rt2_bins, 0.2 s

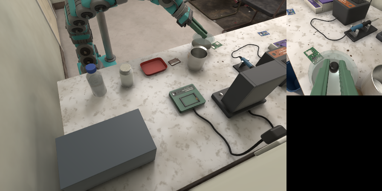R 448 526 894, 50 64 -58, 79 -61 1, 17. Camera 947 27 1334, -54 21 -81, 38 92 -1

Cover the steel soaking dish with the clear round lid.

0 127 130 123 128 128 129 255
